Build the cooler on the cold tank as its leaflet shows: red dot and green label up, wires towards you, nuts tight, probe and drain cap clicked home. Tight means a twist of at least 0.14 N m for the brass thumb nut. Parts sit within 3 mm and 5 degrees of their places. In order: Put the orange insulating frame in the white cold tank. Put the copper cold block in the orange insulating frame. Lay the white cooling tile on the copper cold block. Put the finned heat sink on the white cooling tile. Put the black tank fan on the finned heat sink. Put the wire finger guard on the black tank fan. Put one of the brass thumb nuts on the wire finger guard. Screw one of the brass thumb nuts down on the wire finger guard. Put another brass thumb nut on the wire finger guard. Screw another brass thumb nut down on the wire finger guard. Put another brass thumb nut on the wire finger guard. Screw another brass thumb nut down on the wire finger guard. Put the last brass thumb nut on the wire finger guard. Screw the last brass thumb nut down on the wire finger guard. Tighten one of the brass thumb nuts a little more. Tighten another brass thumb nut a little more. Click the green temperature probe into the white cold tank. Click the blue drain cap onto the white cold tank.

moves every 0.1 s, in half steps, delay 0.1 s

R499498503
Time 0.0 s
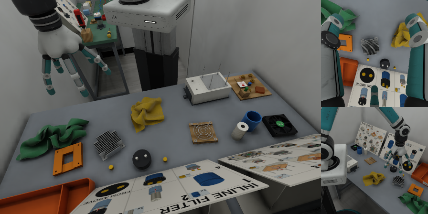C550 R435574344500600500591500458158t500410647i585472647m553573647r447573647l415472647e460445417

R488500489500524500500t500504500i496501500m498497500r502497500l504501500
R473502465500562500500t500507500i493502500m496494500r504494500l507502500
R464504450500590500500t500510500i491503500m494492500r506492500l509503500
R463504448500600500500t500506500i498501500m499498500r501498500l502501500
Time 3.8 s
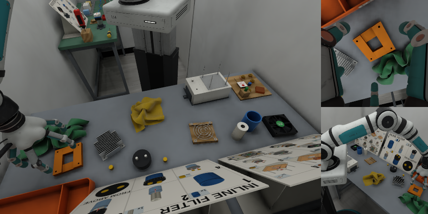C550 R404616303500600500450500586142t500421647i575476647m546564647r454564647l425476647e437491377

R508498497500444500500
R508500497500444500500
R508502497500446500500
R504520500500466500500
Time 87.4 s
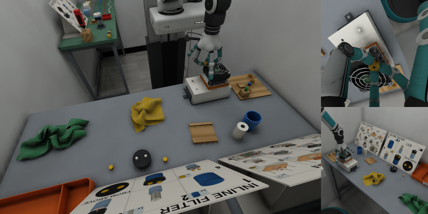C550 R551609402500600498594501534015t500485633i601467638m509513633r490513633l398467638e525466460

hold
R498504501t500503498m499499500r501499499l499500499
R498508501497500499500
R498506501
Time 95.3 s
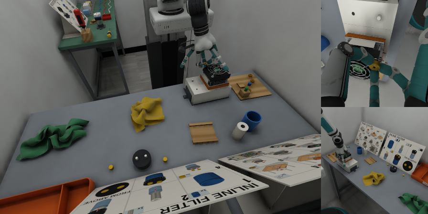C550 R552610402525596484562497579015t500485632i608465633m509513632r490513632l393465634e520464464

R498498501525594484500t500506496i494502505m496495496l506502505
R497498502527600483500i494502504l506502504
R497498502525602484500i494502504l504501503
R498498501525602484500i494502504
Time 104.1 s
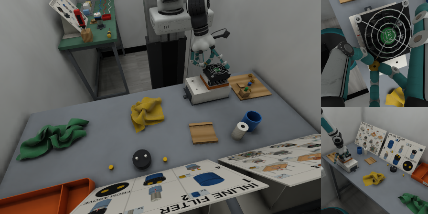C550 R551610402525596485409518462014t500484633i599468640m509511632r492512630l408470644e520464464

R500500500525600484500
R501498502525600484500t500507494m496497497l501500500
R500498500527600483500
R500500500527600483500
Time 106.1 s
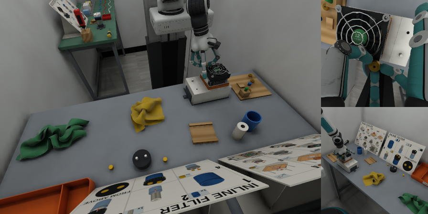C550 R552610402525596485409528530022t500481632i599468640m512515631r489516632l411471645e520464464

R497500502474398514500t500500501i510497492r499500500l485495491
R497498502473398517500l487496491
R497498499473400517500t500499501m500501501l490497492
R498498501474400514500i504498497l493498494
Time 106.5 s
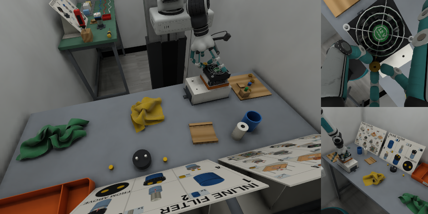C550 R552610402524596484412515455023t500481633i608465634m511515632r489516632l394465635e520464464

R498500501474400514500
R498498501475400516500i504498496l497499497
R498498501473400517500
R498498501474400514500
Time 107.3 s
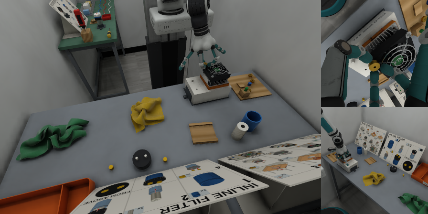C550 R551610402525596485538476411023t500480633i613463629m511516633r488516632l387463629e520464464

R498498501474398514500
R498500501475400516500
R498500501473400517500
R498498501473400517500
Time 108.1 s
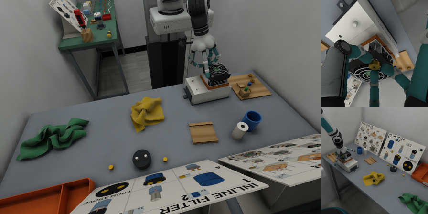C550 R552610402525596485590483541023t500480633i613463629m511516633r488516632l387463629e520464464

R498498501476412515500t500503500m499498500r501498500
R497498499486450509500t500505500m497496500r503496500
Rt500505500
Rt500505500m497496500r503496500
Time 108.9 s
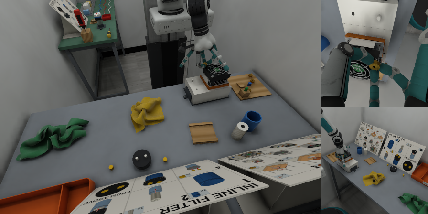C550 R552610402525596485559498580016t500484632i611464631m509513632r490513632l390464631e520464464

R497498502512550493500t500504498i494502505m498497498r502497498l506502505
R497498502522584486500i494502505l506502505
R498498501525598484500i494502505m497497498r502497498l506502504
R498498501525600484500t500504497i494502504m496496497r503496497l506502504
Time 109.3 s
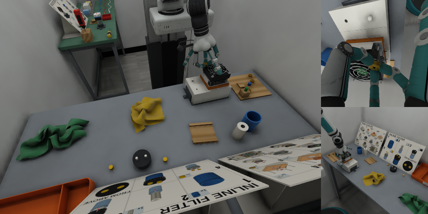C550 R552610402525596485586485548015t500485632i603466637m510513632r491513632l397466637e520464463

R498498501525600484500t500505497i497501502l506502504
R498498501527600483500m495495495l507502504
R499498503527602483500i497501502l507502504
R499498503525602484500r503495497l507502504
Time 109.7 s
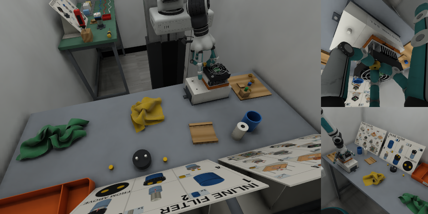C550 R551610402525596485592472474015t500486631i599468640m510513633r491513632l405469642e520464463

R498498501525600484500l505502503
R498498501527600483500
R498498501527600483500
R498498501525600484500
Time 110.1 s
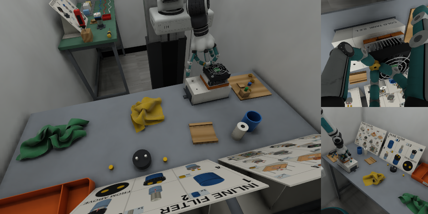C550 R551610402525596485546475415015t500486631i596469642m510513633r491512632l410471645e520464463

R500498500525602484500
R500498500525602484500
R498498501527600483500
R498498501527600483500
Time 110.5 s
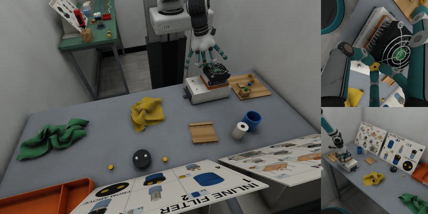C550 R551610402524596485473492404014t500485632i596469642m509513632r491512631l410471645e520464464

R498498501525600484500
R500498500525600484500
R500498500525600484500r502498499
R500498500525602484500
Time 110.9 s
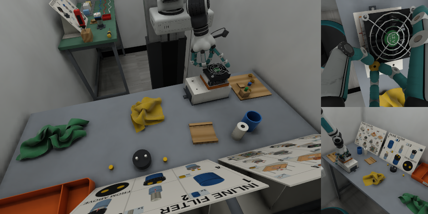C550 R551610402525596485416514448014t500485633i596469642m509512632r492511630l410471645e520464464

R500498500525602484500
R500498500527600483500
R500500500527600483500
R498500501525600484500
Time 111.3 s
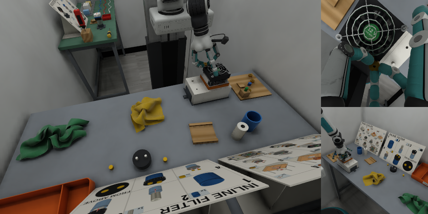C550 R551610402525596485406528522014t500485633i596469642m510512631r492512630l410471645e520464464

R498500501525600484500
R500500500525602484500
R500500500527602483500t500506495m496498498r501497499
R498500501525600484500
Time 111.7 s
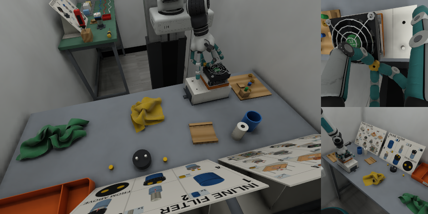C550 R551610402525596485451526583014t500485633i596469642m509511630r491512631l410471645e520464464

R498500501525600484500
R500500500522586486500t500504497m498499499r501498499
R498500501512546493500t500501500m500499500r501500500
R498498501500498500500t500499500m501500500r500500499
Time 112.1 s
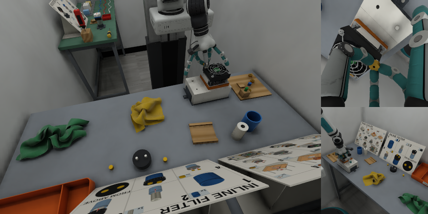C550 R551610402525596484515512598015t500485632i596469642m509512630r490513632l410471645e520464464

R498500501486448509500t500499500r500500499
R498500501477414512500t500499500m501501500r500501499
R498500501474400514500t500499500m501501500
R497498499473398517500t500497500m502502500r499502500
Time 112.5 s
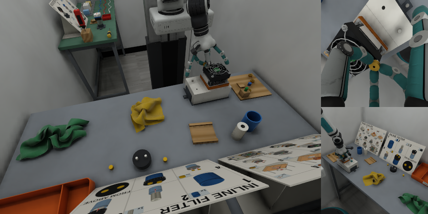C550 R552610402525596484473522594017t500483633i596469642m510513630r490513632l410471645e520464464

R497498499473398517500m502502500r499502500
R498498501474400514500r499501500
R498498501474400514500i507498495m500501501l490497495
R498498501475400516500i509497493r499501501l487496492
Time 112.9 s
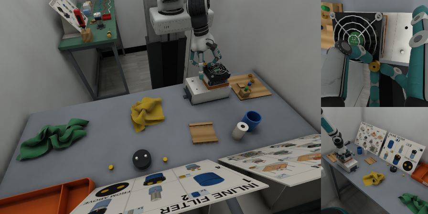C550 R552610402525596484415529544022t500480633i596469642m512515631r489515631l410471645e520464464

R498498501473400517500i510497493m500501502l484495489
R498500501474400514500i510497492l487496490
R498500501474398514500i508497493l490496492
R497498499475400516500l493498494
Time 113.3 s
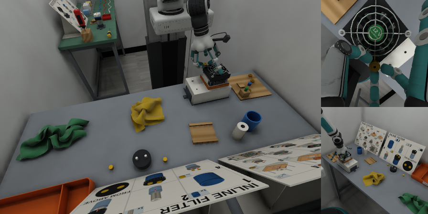C550 R552610402525596485407520470023t500480633i609465633m512516632r488516632l393465634e520464463

R497498502473400517500
R497498502473400517500l498499498
R498500501475400516500i504499496
R498500501474400514500
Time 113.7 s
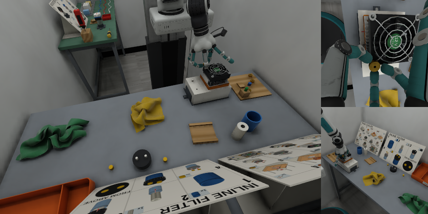C550 R551610402524596484451498413024t500480633i609464633m512516633r488516632l388464629e520464464

R498498501474398514500i503499498
R498498501475400516500
R497498499473400517500i503499497
R498500501473400517500
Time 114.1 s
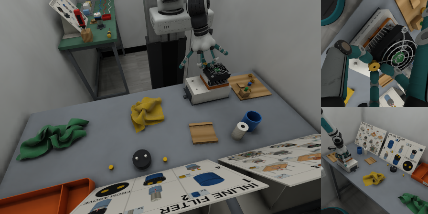C550 R552610402525596485524479405024t500480633i611464631m512516633r488516632l387463629e520464464

R497498502475400516500
R497498502475400516500
R497498499474400514500
R498500501474400514500
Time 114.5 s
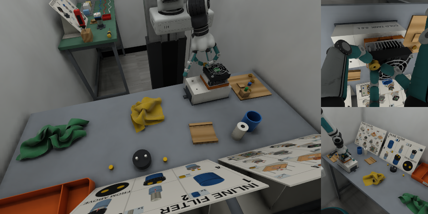C550 R551610402525596485583471452024t500480633i612463630m512516633r488516632l387463629e520464464

R498500501473400517500
R497500502473398517500
R498498501475398516500
R498498501474400514500
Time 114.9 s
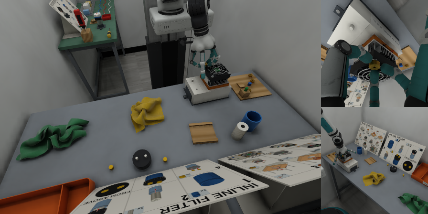C550 R551610402525596485594480527024t500480633i612463630m512516633r488516632l387463629e520464463

R498498501474400514500
R497498502478420514500t500504499m498498500r502498500
R498500501488458507500t500505499m497496500r503496500
R498500501t500505500m497496500
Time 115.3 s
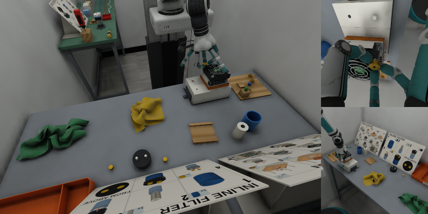C550 R552610402525596484560497580021t500482632i612463630m511515633r489515632l387463629e520464464

Rt500499500m497496500r503496500
Rt500501498i499500501m499499498r501499498l501501501
Rt500504496i495502504m498497496r502497496l506502505
Rt500507495i494502505m497496495r503496495
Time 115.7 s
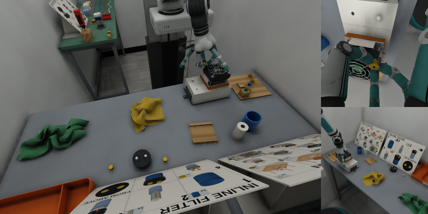C550 R552610402525596484559498581016t500484632i611464631m509513632r491513632l389464631e520464464

R497498499505520497500t500506497i494502505l506502505
R497496502515558490500i494502505m497496497r503496497l506502505
R497496502522588486500i494502505l506502505
R497498502525598484500t500505497i494502504l506502504
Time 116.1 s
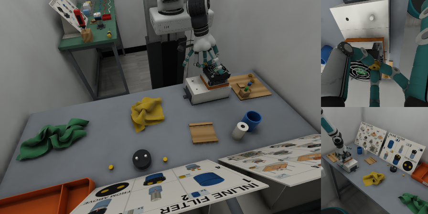C550 R552610402525596484584487553015t500485631i603466637m510513632r491513632l396466637e520464464

R498498501527600483500i494502504r503495497l506502504
R498498501527602483500i494502504m496495496l506502504
R499498503527602483500i493502504m495495496l507502504
R499498503525600484500l507502504
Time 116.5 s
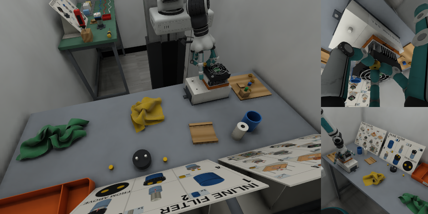C550 R551610402525596484594472479014t500486631i596469642m510512633r492513632l404469641e520464463

R498498501525600484500
R498498501527600483500i496501502l505502502
R498498501527600483500
R498498501525600484500
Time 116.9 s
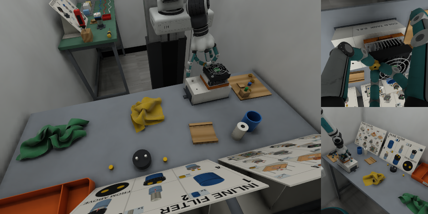C550 R551610402525596485551474418015t500486631i591470644m510513633r491513632l410471645e520464463

R500498500525602484500t500504498i498501501m494495494
R500498500527602483500
R498498501527600483500
R498500501525600484500
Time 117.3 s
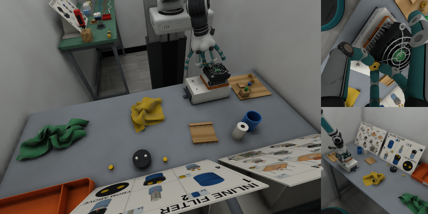C550 R551610402525596485478490403014t500485632i590471645m509512633r491512631l411471645e520464464

R498500501525600484500
R498498501527600483500
R498498501527600483500
R500500500525602484500t500506496m496496496r502497499
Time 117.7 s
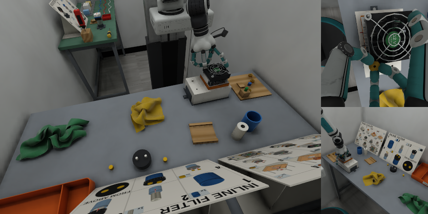C550 R551610402525596485418512443014t500484633i590471645m509512632r492512630l411471645e520464463

R500500500525602484500
R500498500525600484500
R500498500527600483500
R500500500527600483500t500507494m496497497r501498500
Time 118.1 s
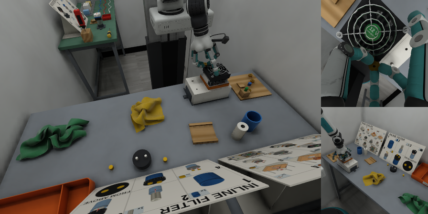C550 R551610402525596485405527516014t500484633i590471645m509512631r492512630l411471645e520464464

R500500500525600484500
R500500500525602484500
R500500500525602484500
R498500501527600483500
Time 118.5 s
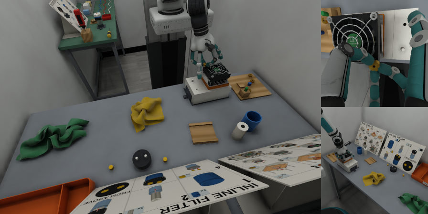C550 R551610402525596484447527580014t500485632i590471645m509511630r491513631l411471645e520464464

R498500501527600483500
R500500500525600484500m496498499r502496498
R500500500519578488500t500503498m498499500r501498499
R498500501510538494500t500500501m500499500r500500499
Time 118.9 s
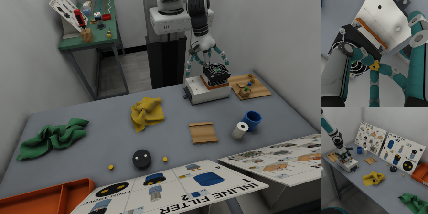C550 R551610402525596484512513598014t500485632i590471645m509512631r491513632l411471645e520464464

R498500501497488502500t500499500m500500499r500500499
R500500500485438510500m501501499r500500499
R500500500476408515500t500499500m501501500r500501500
R498500501474400514500t500498500i502500499m501501501r499501500l498499499
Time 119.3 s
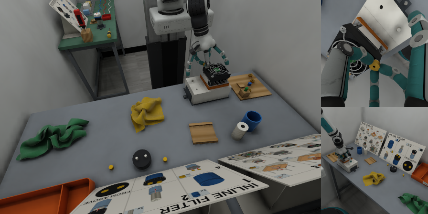C550 R552610402525596485478521595017t500483633i590471645m510513630r490514632l411471645e520464463

R498500501474400514500t500497500m502502501r499502500
R497498499472400515500
R497498499473398517500m502501500
R498498501475398516500i505498497l495499497
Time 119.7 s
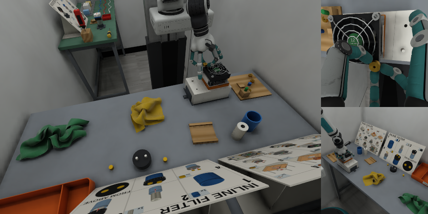C550 R551610402525596484418529549022t500480633i591471644m511515631r489515632l409470644e520464464

R498500501475400516500i512496493m500500501l487496492
R497500502474400514500i513495492m500501501l485495491
R497498502474400514500i513496491
R498498501474400514500i510496492m500501501l490497493
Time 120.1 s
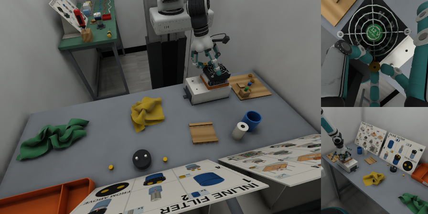C550 R552610402525596485405521475023t500480632i604466636m512516632r489516632l395466636e520464463

R498498501473400517500i508497493l493498494
R498498501473400517500
R498498501475398516500l497499497
R498500501475398516500
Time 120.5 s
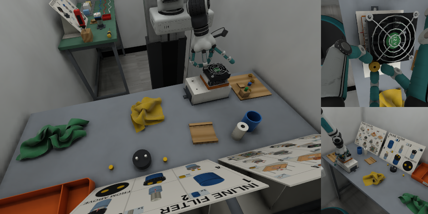C550 R552610402525596485447500415023t500480632i612463630m512516633r489516632l388464630e520464464

R497500499474400514500
R497498502474400514500
R497498502475400516500
R498498501473400517500
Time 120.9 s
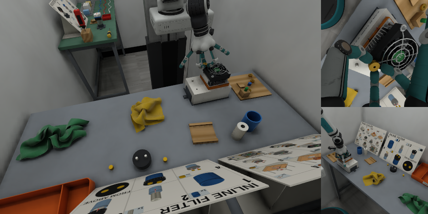C550 R551610402525596485519480404023t500480632i612463629m512516633r489516632l387464629e520464464

R498500501472400515500
R498500501474400514500
R497500499475400516500
R497498499473400517500
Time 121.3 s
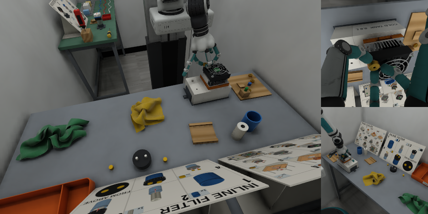C550 R552610402525596485580471447023t500480632i612463629m512516633r489516632l387464629e520464463

R497498502473400517500
R497498502475400516500
R498498501475400516500
R498500501474400514500
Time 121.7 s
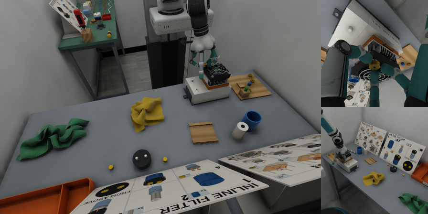C550 R551610402525596485595479521023t500480632i612463629m512516633r489516632l387464629e520464463

R498500501474398514500
R497498502473400517500
R498498501480426513500t500504500m498497500r502497500
R498498501492466505500t500505500m497496500
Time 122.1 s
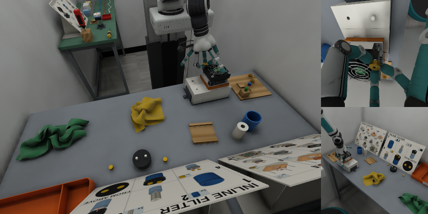C550 R552610402525596485562497578022t500481633i612463629m512516633r489515632l387464629e520464464

Rt500505500m497496500r502496501
Rt500500499m500500499r499500500
Rt500502498i499501501m499498498r501498498l502500502
Rt500505496i494502505m497496496r503496496l505502505
Rt500506495r504495495l506502505
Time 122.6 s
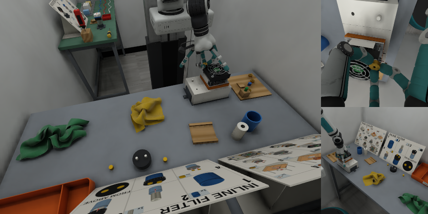C550 R552610402525596485559497581017t500484632i612464630m510513632r490513632l388463630e520464463

R498498501506526494500t500505496i494502505m497496497r504496496l506502505
R497498502517566489500t500506496i494502505m497496497l506502505
R497498502524592485500t500505497i494502505r503496497l506502505
R498498501525600484500i494502504m496496497l506502505
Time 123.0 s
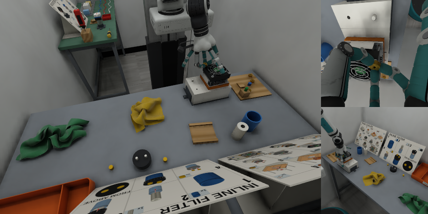C550 R552610402525596485581488558015t500485631i604466636m510513632r491513631l395466636e520464463

R497498502525600484500i494502504l506502504
R499498503527600483500i494502504l503501502
R499498503527602483500i493502504m495496496
R498498501527602483500r503495497l503501501
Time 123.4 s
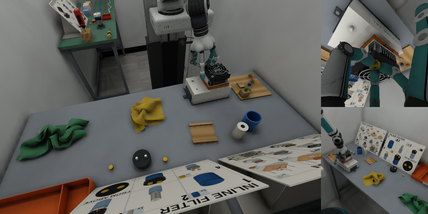C550 R551610402525596484595473485015t500486631i597468641m510512633r491513632l401468641e520464463

R499498503525600484500
R498498501525600484500i496501502m495496495l503501502
R498498501527600483500t500504499l505502503
R500498500527600483500
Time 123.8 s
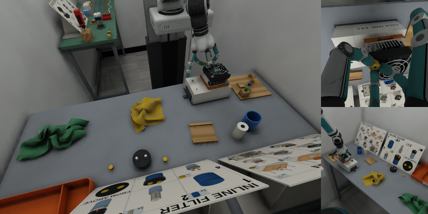C550 R551610402525596484555473421015t500486631i592470644m510513633r491513632l404469642e520464463

R500498500527600483500i498501501m495495495l502501501
R500500500527600483500l501500500
R498500501525602484500
R498500501525602484500t500505496m496496496l502500501
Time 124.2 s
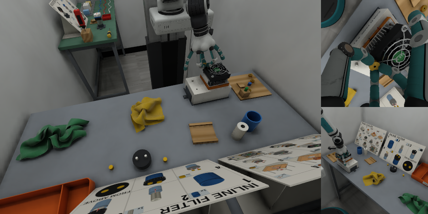C550 R551610402525596485484489402014t500485632i590471645m509512632r492512631l408470644e520464464

R501500502527600483500r502496497l503501501
R501500502527600483500
R501502502527600483500
R501500502527600483500
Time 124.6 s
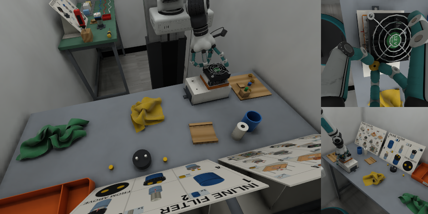C550 R551610402525596484421510439015t500484633i589471645m510512631r492513630l411471645e520464463

R498498501527600483500
R498498501525600484500t500506496m495498498r501496500
R498500501525602484500
R500500500527602483500
